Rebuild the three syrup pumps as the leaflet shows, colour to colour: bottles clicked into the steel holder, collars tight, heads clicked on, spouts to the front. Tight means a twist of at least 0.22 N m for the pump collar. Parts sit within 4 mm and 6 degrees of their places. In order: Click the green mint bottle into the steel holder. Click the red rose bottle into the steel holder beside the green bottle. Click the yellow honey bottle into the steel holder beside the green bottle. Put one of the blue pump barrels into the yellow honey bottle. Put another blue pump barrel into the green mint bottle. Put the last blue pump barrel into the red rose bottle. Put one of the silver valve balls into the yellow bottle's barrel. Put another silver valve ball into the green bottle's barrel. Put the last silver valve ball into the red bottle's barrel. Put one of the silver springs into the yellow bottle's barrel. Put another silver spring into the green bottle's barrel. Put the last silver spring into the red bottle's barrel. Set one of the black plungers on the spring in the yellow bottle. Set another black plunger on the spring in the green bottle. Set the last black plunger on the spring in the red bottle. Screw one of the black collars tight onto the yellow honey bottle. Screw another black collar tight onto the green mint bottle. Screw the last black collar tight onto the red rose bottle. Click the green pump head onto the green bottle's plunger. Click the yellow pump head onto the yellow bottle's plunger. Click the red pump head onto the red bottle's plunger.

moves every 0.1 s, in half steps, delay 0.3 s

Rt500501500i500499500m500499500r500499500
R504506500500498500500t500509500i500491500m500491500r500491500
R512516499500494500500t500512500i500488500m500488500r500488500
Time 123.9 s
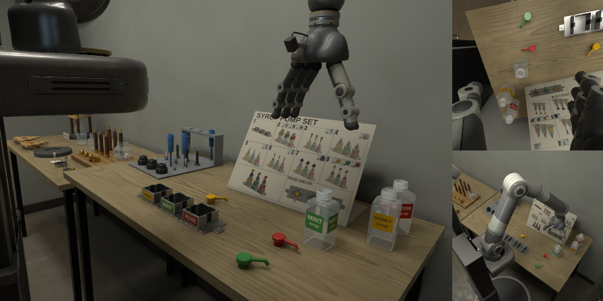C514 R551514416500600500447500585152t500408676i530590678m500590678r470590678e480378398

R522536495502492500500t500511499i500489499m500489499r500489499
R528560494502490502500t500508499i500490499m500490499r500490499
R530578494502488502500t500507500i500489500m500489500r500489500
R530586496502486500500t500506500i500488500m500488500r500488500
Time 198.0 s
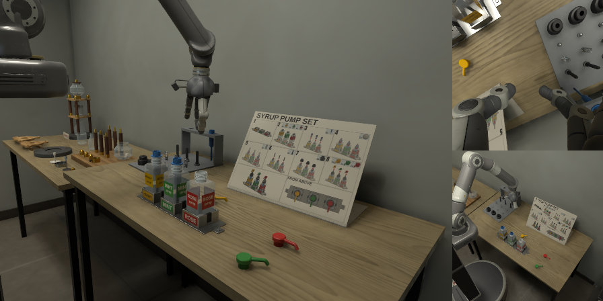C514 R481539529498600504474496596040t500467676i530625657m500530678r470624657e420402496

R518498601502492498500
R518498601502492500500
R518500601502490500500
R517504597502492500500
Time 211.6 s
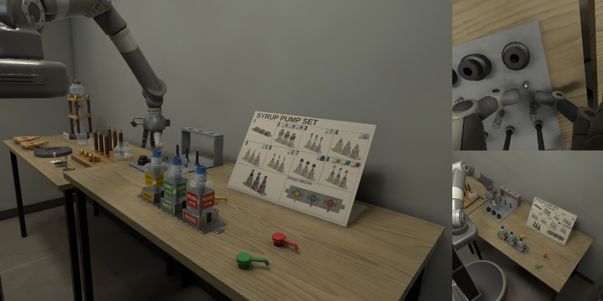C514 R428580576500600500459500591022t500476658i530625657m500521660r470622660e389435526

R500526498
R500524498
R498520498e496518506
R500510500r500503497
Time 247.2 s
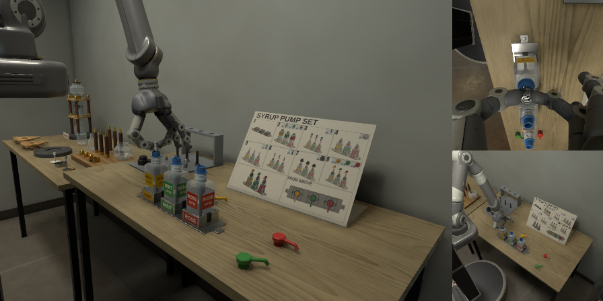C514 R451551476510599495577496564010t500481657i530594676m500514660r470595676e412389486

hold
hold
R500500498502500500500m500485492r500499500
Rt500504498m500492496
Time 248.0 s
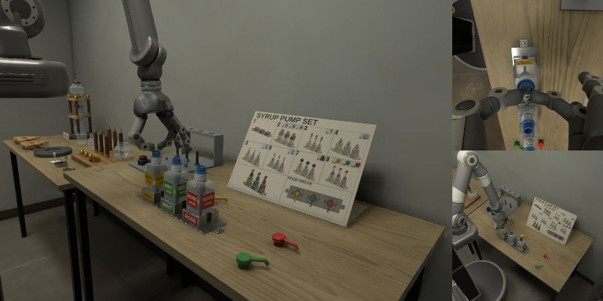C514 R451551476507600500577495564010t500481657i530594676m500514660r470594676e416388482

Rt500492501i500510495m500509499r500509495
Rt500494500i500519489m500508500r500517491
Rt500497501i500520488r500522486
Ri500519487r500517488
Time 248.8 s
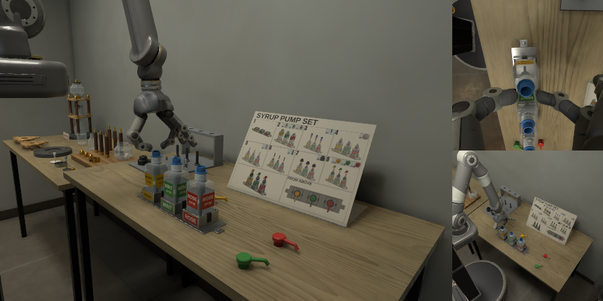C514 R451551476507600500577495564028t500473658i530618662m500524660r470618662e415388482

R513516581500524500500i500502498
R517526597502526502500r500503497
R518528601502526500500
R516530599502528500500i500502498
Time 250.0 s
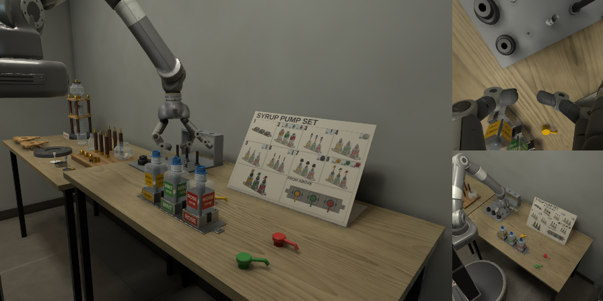C514 R459563529505600499598495518028t500473658i530623659m500525660r470622659e392421520

R513534585504524500500
R513532557504516500500
R508526529502508498500
R501514510e498516504
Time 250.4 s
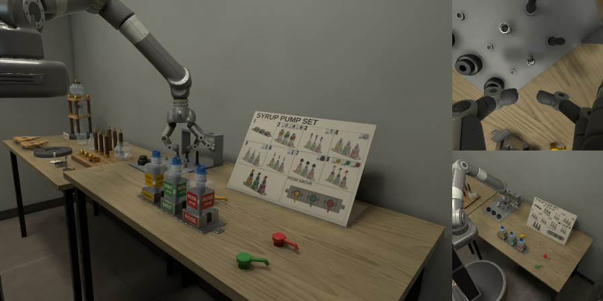C514 R462570550504600498600496497028t500473658i530623659m500525660r470622659e390438527

Re496506502
R502500500502500500500
hold
R500502498
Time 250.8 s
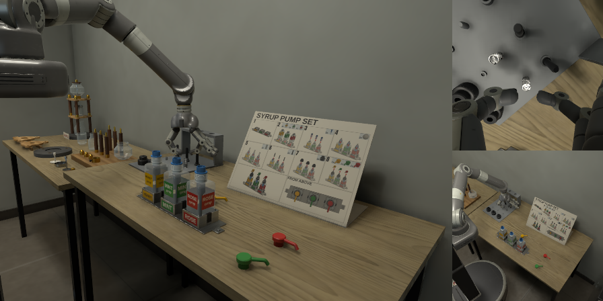C514 R463575557505600498599495491028t500473658i530623659m500525660r470622659e390443528

R500510498
R500522500
R502528500
R502528500502500500500
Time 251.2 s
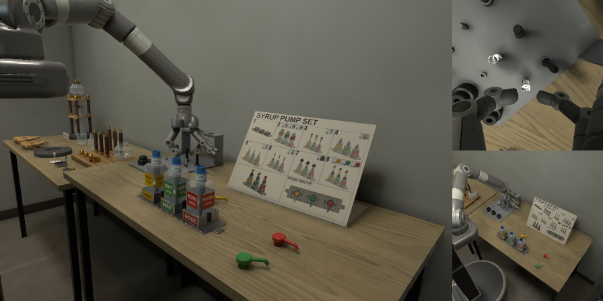C514 R464575557504600499599495491028t500473658i530623659m500525660r470622659e391443528

R500526500
R500520500
R500510500
hold
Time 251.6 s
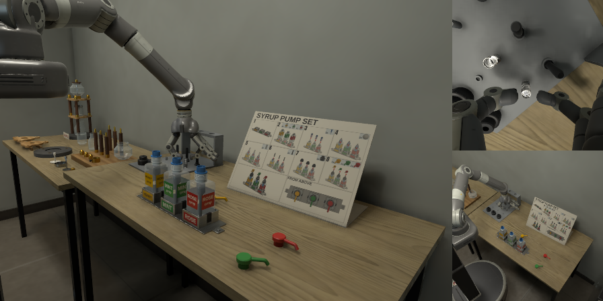C514 R464582557504600500599496491028t500473658i530623659m500525660r470622659e393448528

hold
R500500500t500504500i500502498m500496500r500502498
Rt500505500m500495500
Rt500505500
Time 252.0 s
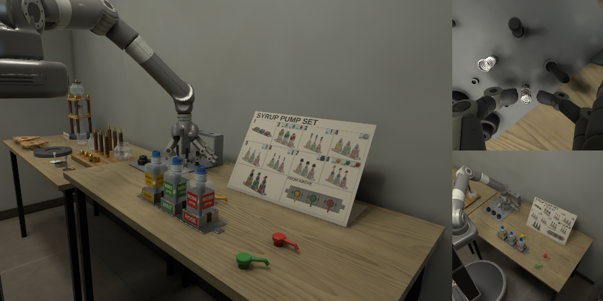C514 R464584557504600500599496491028t500473658i530623659m500525660r470622659e393448529

Rt500504500m500495500r500503497
Rt500503500m500495500
Rt500503500m500495500
Rt500503499m500495500
Rt500499499m500499500
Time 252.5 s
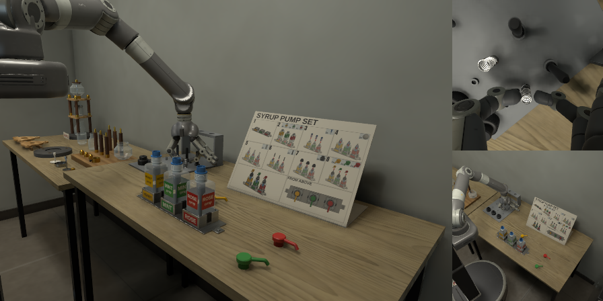C514 R464584557504600500599496491017t500478658i530622660m500519660r470621660e393448529

Rt500503498i500501499m500494497r500502498
Rt500507496i500497502m500488493r500499501
Rt500510495i500494505m500485491r500495504
Ri500492506r500493505
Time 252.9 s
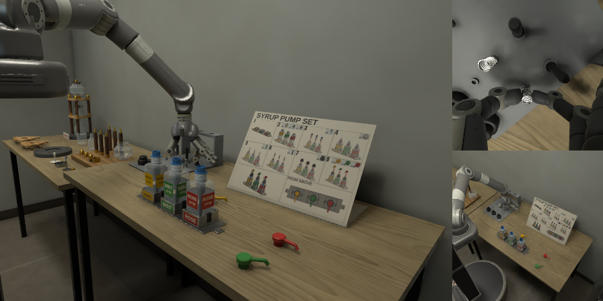C514 R464584557504600500599496491013t500479658i530622660m500516660r470621661e393448529

Rt500511495i500494504m500485492r500492506
Rt500510495i500496503r500492505
Ri500499501r500492505
R500496500
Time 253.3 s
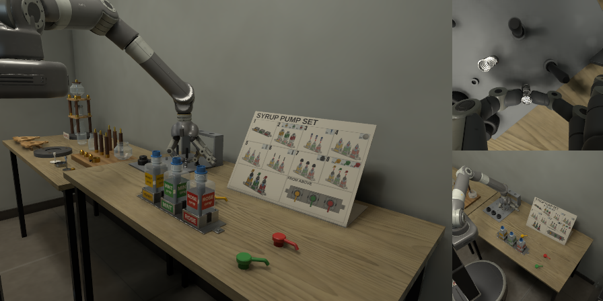C514 R464584557504600500599496491010t500481657i530612668m500514659r470614666e393448529

R500482500r500493504
R500466494
R502458470496500500500r500494503
R503458444494500500500e488462493
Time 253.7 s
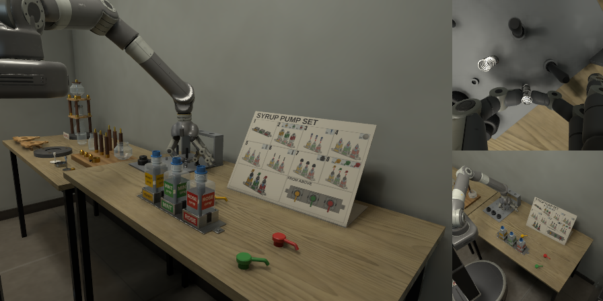C514 R464583557504600500599496491010t500481657i530608670m500514659r470606671e393447528

R504458422492500502500i500499500r500496502e493456490
R505460406490500501500e499456488
R506462400488500501500i500499501r500497501
R508464400488500501500i500495503
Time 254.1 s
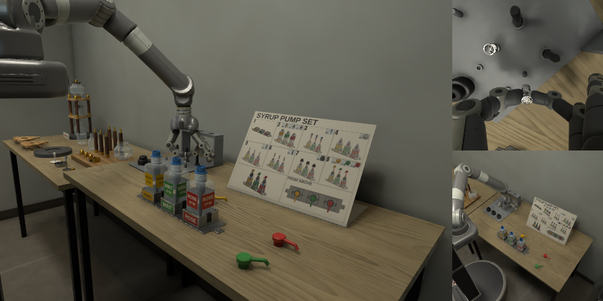C514 R464574548505600497599495491010t500481657i530608670m500514659r470599674e391438527

R508464400488500503500
R506464398488500503500i500498501r500499500
R506464400488502501500i500499500e505470486
R506464400488500501500i500499500e503474488
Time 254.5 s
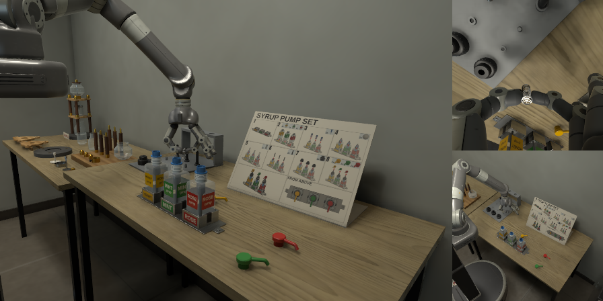C514 R466566526504599490600495491010t500481657i530605672m500514659r470596676e392428523

R506464400488500501500i500497501e507474486
R508464400488500501500i500496502e511474485
R508464400488500501500i500495502e513476485
R508464400488500501500e513478485
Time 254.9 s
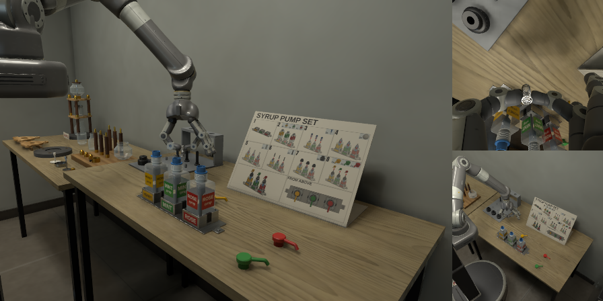C514 R467557504503598482600495492010t500481657i530602673m500514659r470595676e394420519

R506464400488500501500i500496501e515482485
R506466400488500501500e517484485
R506468402488502501500e519486487
R505474410490502501500e521492489
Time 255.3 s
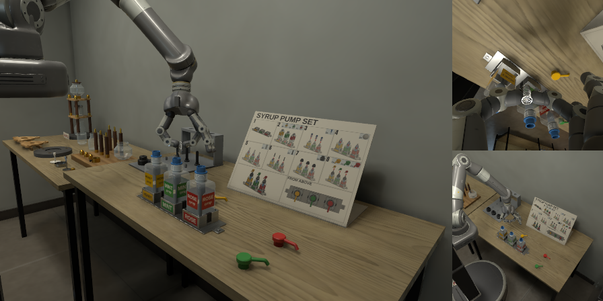C514 R469549482502597475600495492010t500481657i530596675m500514659r470595676e397414515

R504492438492500502500e518502495
R504508466
R501508488496500500500
R500502498
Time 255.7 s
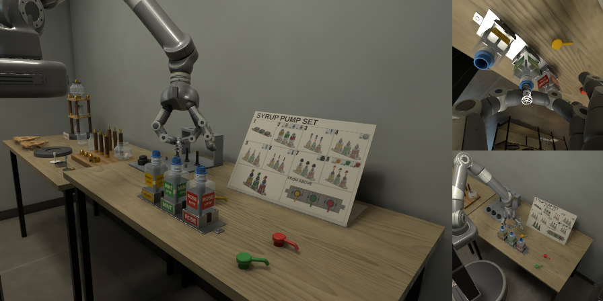C514 R470543461501595468600496492010t500481657i530595676m500514659r470595676e402412512

hold
hold
hold
R500504500
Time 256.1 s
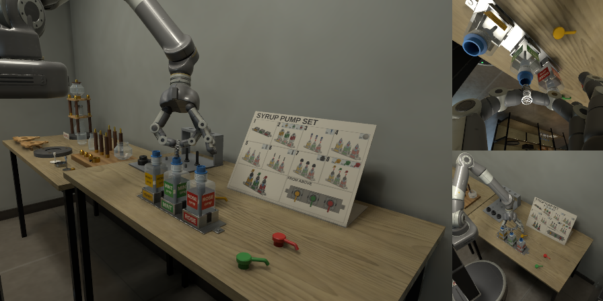C514 R470544459501594466600496492010t500481657i530595676m500514659r470595676e403413513

R498508502502500502500
R498510502
R498510502
R498510502
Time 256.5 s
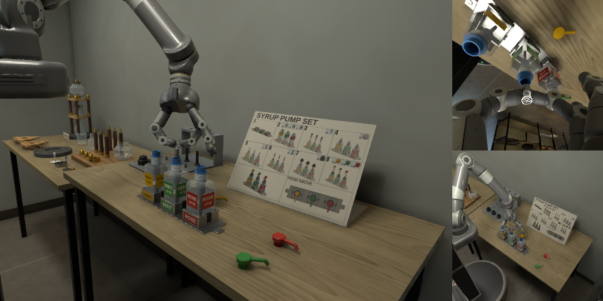C514 R470545459501594466600496492010t500481657i530595676m500514659r470595676e404413513

R500506502
R502504502502500500500
R500504502
R500504498506500498500
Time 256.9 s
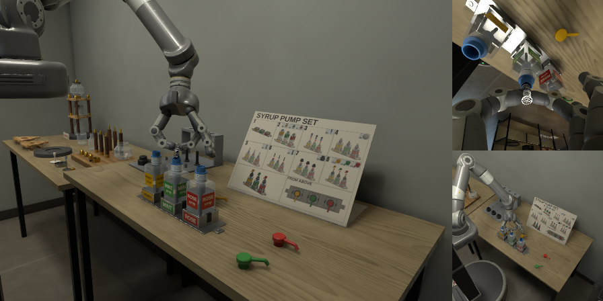C514 R470547459500594467600497492010t500481657i530595676m500514659r470595676e405414513

R500504496514500499500
R498506492520500499500
R499508490524500497500
R498508492524500497500
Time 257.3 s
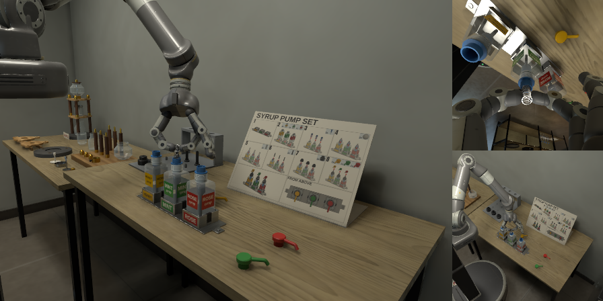C514 R470548459501595470600496492010t500481657i530595676m500514659r470595676e408411509

R498508494522500497500
R500506496520500497500
R500504496514500499500
R498504498508500500500
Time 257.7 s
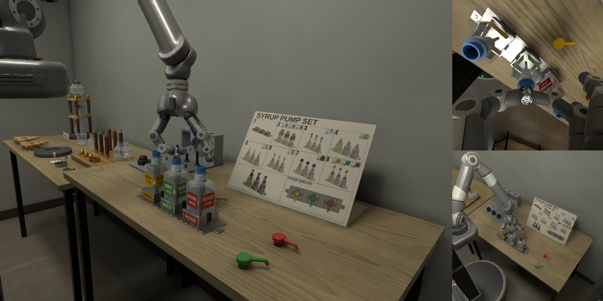C514 R470550458502599487600497491010t500481657i530595676m500514659r470595676e420401495

R500502500
hold
hold
hold
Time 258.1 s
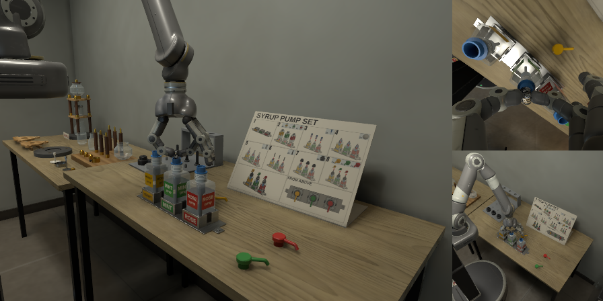C514 R470551458503600496600497491010t500481657i530595676m500514659r470595676e425398488

Rt500505498m500492496
Rt500500501m500499500
Rt500498500m500501500
Rt500497500m500502500
Rt500496499m500503499
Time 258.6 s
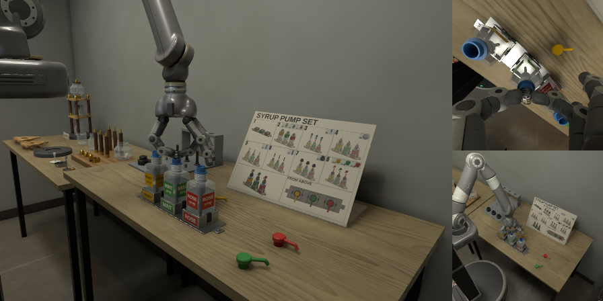C514 R470551458503600496600497491011t500481658i530595676m500515659r470595676e425398488

Rt500493500i500509496m500508500r500509496
Ri500516492r500519490
Rt500497500i500521488r500520488
Ri500518488r500516489
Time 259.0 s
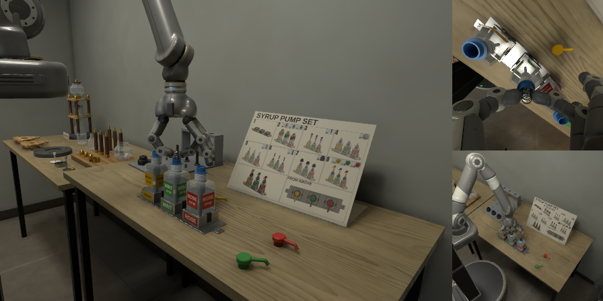C514 R470551458503600496600497491019t500476657i530596675m500519659r470597675e425398488

R498496502i500514490r500512490
R497488510500502500500i500509493r500509493
R497480522500504498500
R493482552500510498500i500502498r500503498
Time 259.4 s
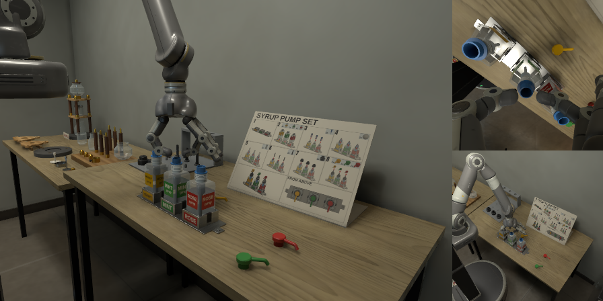C514 R470551458503600496600497491027t500473657i530619662m500524660r470618662e424397488

R487492583502516500500e441512555
R484500599500520500500e436522564
R482504603500520500500i500503497e437524559
R484504601502518500500e437526553
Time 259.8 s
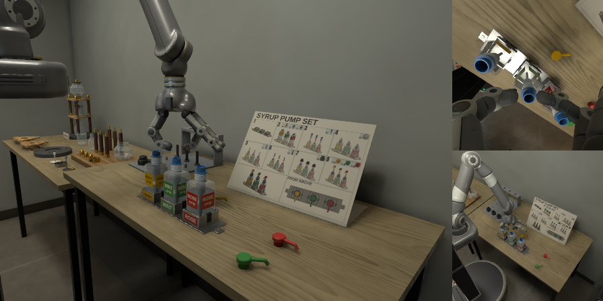C514 R468548469503600496599496484028t500473657i530623659m500524660r470625657e414397494

R484504599502518500500e439528547
R484506603500520498500
R484510603500520498500
R484514601502520500500
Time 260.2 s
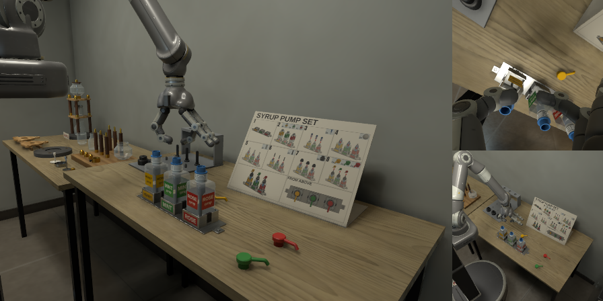C514 R464548492503600496595496469028t500473657i530622659m500524660r470625657e400403506

R484518599502520500500
R484522599502518498500
R482526601502518498500
R484530597502520500500e468556532
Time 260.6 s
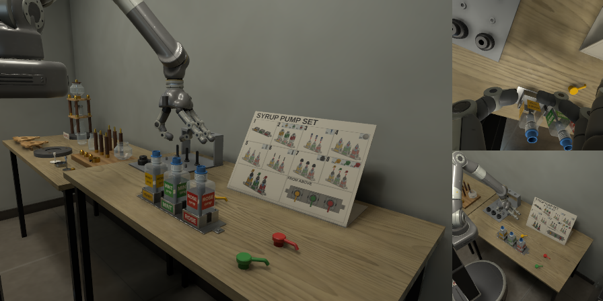C514 R460551514503600495589495454028t500473657i530622659m500524660r470625657e389412515

R487534595504520500500e472564532
R487536595504518498500e476562529
R485536595502518498500
R485538595502520498500
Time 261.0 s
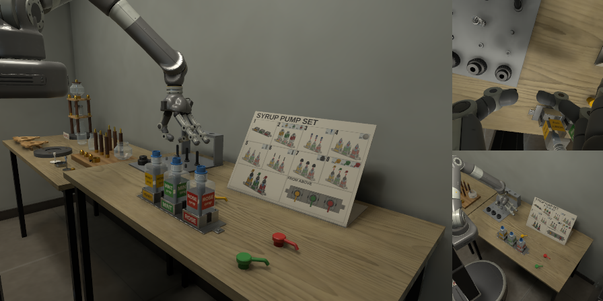C514 R457558536503600496581495441028t500473657i530622659m500524660r470625657e381426523

R487538593504520498500
R487538589504518500500
R487538581502516500500
R493536554502512498500
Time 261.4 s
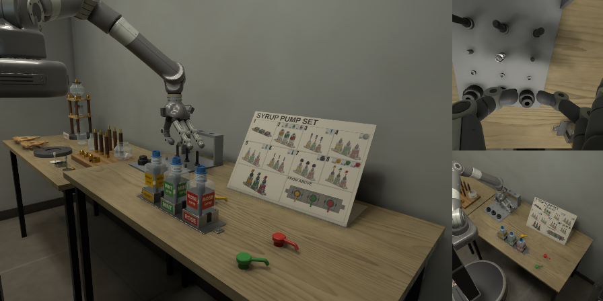C514 R453567557503600496571495429028t500473657i530622659m500524660r470625657e377440528

R498530528
R501514510504502500500
R502504500
hold
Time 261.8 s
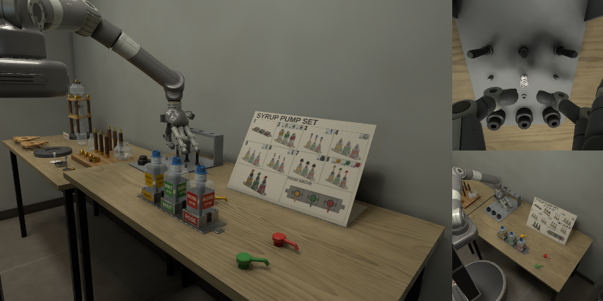C514 R451574570503600495564495423028t500473657i530622659m500524660r470625657e378451530

hold
R500510500
R500522500e496522502
R500528500e496526502
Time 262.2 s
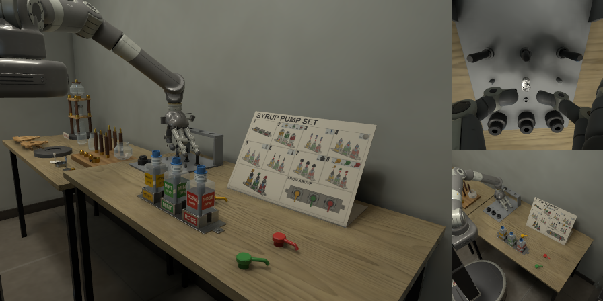C514 R451575570503600497563496423028t500473657i530622659m500524660r470625657e379451530

R498528500e504520502
R500524498
R500520498
R500512500
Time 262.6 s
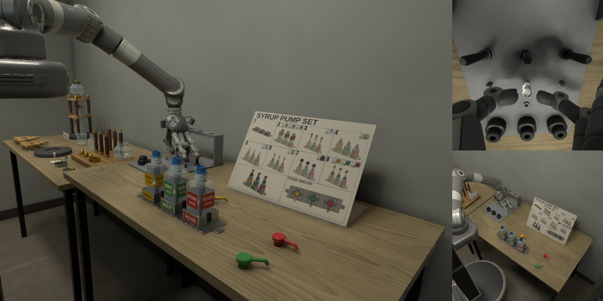C514 R451581570503600497564496423028t500473657i530622659m500524660r470625657e379456531

hold
hold
hold
Rt500505500i500503497m500495500
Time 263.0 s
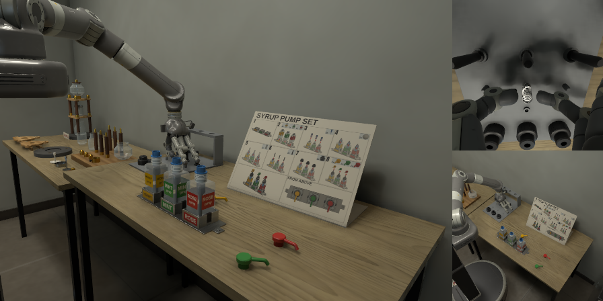C514 R451583570503600497564496423028t500473657i530622659m500524660r470625657e380458531

hold
hold
Rt500503500i500503497m500495500
Rt500503500m500495500
hold
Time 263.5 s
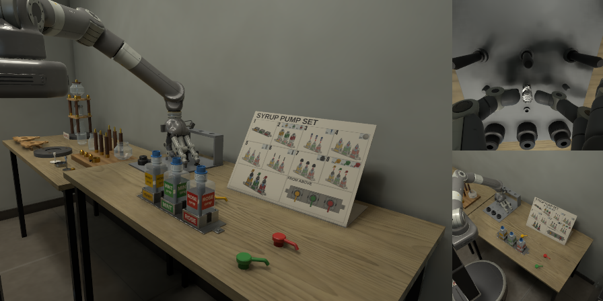C514 R451583570503600497564496423019t500477657i530622660m500520660r470625657e380458531

Rt500503500m500495500
Rt500501499i500503497m500497498
Rt500504497i500500499m500491495r500497503
Rt500508495i500496503m500485491r500493506
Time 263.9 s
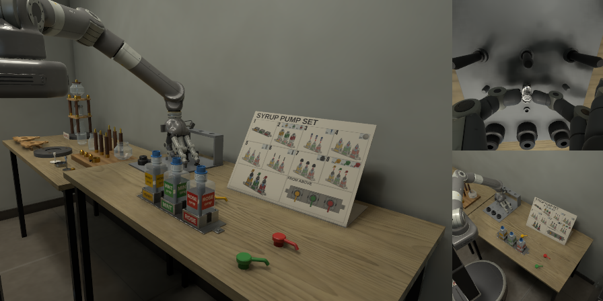C514 R451583570503600497564496423013t500479658i530621660m500516660r470625657e380458531

Rt500509495i500494505r500491508
Rt500510495i500495504m500485492r500492506
Rt500510496i500496503r500492506
Ri500496502m500485492r500493505
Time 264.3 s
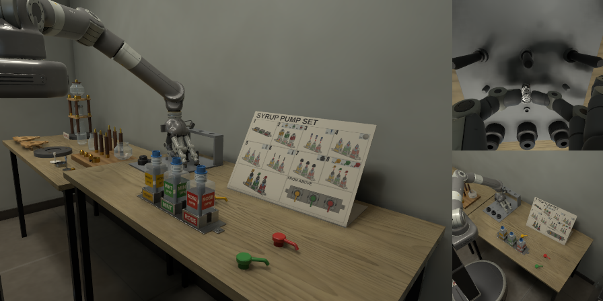C514 R451583570503600497564496423010t500480657i530614666m500514659r470619662e380458531

Ri500497502
R500490500
R500472500i500495503m500484492r500501499
R505460484498500500500i500496502
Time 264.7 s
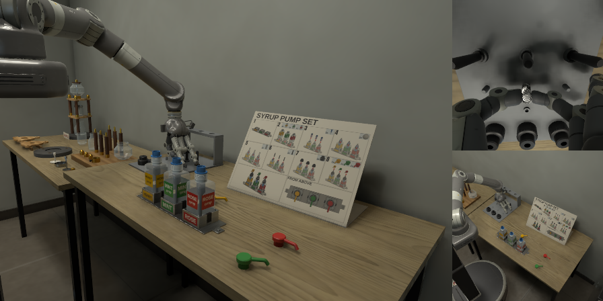C514 R451583570503600497564496423010t500481657i530608670m500514659r470607671e380458531

R513454455496500502500
R520454431496500506500i500497502
R527454415496500506500i500495503
R529458406496500506500e521450489
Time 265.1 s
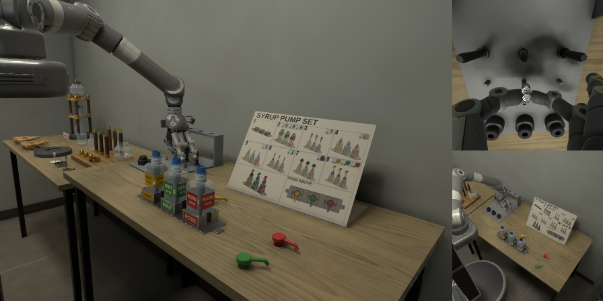C514 R452576566502600496564495423010t500481657i530605672m500514659r470603673e379451530

R528458403494500508500i500499501m500484491e523454487
R528458403494500508500i500499500e529456486
R530458404494500506500i500501499
R530460402494500506500i500502499
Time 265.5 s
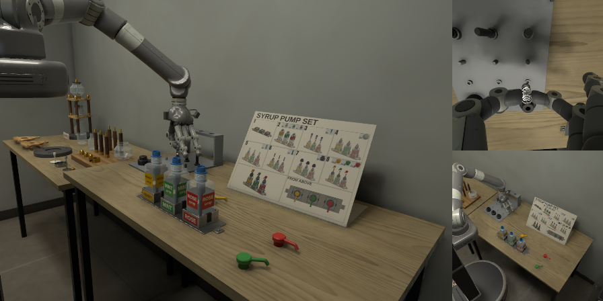C514 R458566546498600493564496423010t500481657i530601674m500514659r470603674e383439527

R530460404494500508500i500499500
R530462404494500508500
R530464402492500506500i500499500
R530466402492500506500i500498501e539478482
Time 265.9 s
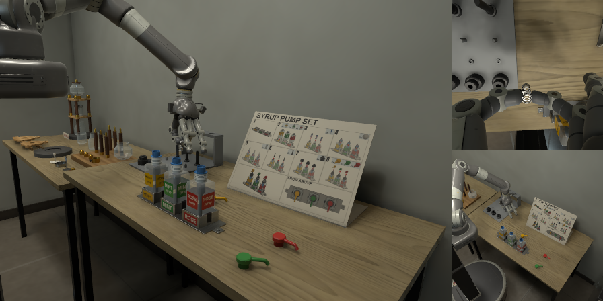C514 R464557525493599490564496423010t500481657i530602674m500514659r470603674e391428523

R530470402494500508500i500497501e545482481
R530476400494500508500e549484479
R532480398494500506500e549486479
R530482398494500506500i500498501e553490477
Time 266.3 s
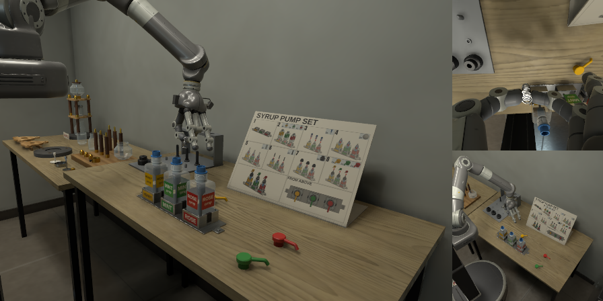C514 R470550506490598486565496424010t500481657i530599675m500514659r470603674e397423520

R530484398494500506500e557494475
R532486396494500506500e557500475
R532488396494500506500e560502471
R530488400496500506500e560504469
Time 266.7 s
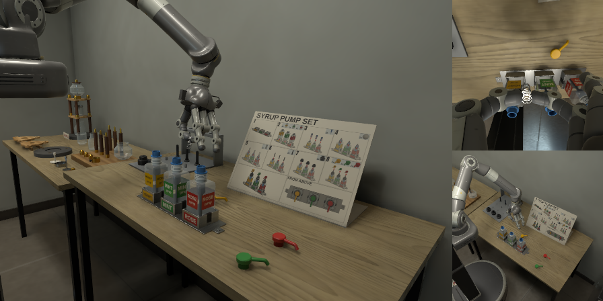C514 R477545480485597481565496424010t500481657i530595676m500514659r470603674e412419513

R530488398496500506500
R528490399494500506500
R528494401494500506500
R524500421496500504500
